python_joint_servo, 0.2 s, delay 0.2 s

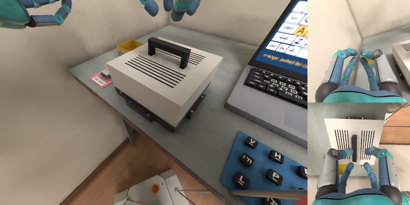R joints 82 48 -65 126 95 -94 19, 331 -128 1032, 1 0 -100, 25 97 1, 39, tips 0 -26 123, 27 0 123, 0 26 123, -26 0 123. L joints 22 24 -30 118 -143 31 -69, 484 31 1039, 63 -77 -4, -70 -60 38, 14, tips 0 14 123, 14 0 123, 0 -14 123, -14 0 123. Torso joints 476. Base. Head -21 50. Camera 148 -28 1065, 60 -23 -77, -36 -93 0
right.servo_j([1.438, 0.843, -1.127, 2.206, 1.655, -1.638, 0.335])
right.gripper.move(0.039)
right.move_thumb(0.000, -0.026, 0.123)
right.move_index(0.027, 0.000, 0.123)
right.move_middle(0.000, 0.026, 0.123)
right.move_ring(-0.026, 0.000, 0.123)
left.servo_j([0.375, 0.419, -0.528, 2.060, -2.492, 0.543, -1.198])
left.gripper.move(0.014)
left.move_thumb(0.000, 0.014, 0.123)
left.move_index(0.014, 0.000, 0.123)
left.move_middle(0.000, -0.014, 0.123)
left.move_ring(-0.014, 0.000, 0.123)
torso.move(0.476)
base.move(0.000, 0.000, 0.000)
head.move(-0.372, 0.873)

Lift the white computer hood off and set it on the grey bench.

right.servo_j([1.428, 0.847, -1.134, 2.205, 1.643, -1.632, 0.325])
right.move_thumb(0.000, -0.027, 0.123)
right.move_middle(0.000, 0.027, 0.123)
right.move_ring(-0.027, 0.000, 0.123)
left.servo_j([0.380, 0.422, -0.535, 2.052, -2.490, 0.551, -1.197])
left.gripper.move(0.007)
left.move_thumb(0.000, 0.009, 0.123)
left.move_index(0.010, 0.000, 0.123)
left.move_middle(0.000, -0.010, 0.123)
left.move_ring(-0.010, 0.000, 0.123)
